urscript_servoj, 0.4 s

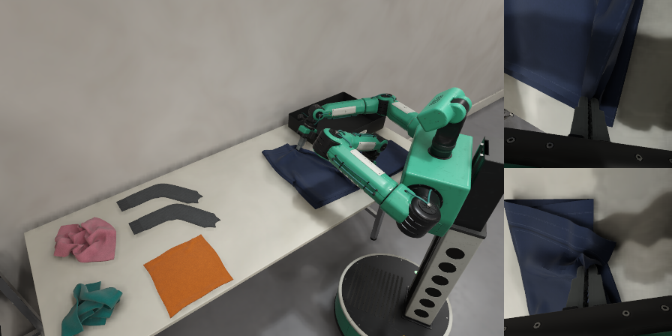R joints 74 54 -77 93 -88 63 -122, 670 -264 881, 25 43 -87, -32 -81 -49, 3. L joints 105 -19 -108 104 98 -93 86, 337 -122 884, 24 40 -88, -49 -74 -47, 2. Torso joints 573. Base. Camera 194 1183 2039, 36 -67 -65, -90 -44 -3
servoj([1.2889, 0.9450, -1.3468, 1.6279, -1.5316, 1.0973, -2.1368]) # right
rq_move(248) # right
servoj([1.8354, -0.3366, -1.8802, 1.8186, 1.7155, -1.6177, 1.5078]) # left
rq_move(249) # left
set_torso([0.573])
set_base([0.000, 0.000, 0.0000])

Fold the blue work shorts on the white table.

servoj([1.2849, 0.9414, -1.3444, 1.6181, -1.5273, 1.0910, -2.1465]) # right
rq_move(242) # right
servoj([1.8354, -0.3430, -1.8765, 1.8234, 1.7191, -1.6197, 1.5188]) # left
rq_move(244) # left
set_base([0.000, 0.000, -0.0001])
